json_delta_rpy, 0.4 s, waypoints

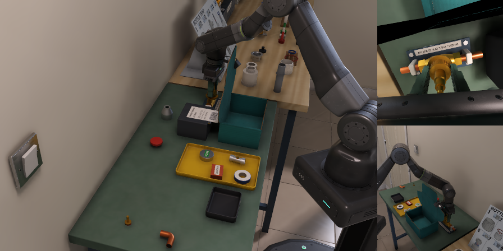R 269 -566 76, 0 0 -100, 70 71 0, 36. Base. Camera 902 676 887, -32 -75 -58, -93 37 4

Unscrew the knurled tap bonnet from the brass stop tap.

{"arm": {"position": {"x": 0.4, "y": 0.7, "z": 0.2}, "rotation": {"roll": 0.1, "pitch": 0.0, "yaw": 43.3}, "grip": 0.00}, "base": {"forward": 0.1, "left": 0.1, "turn_left": 0.0}}
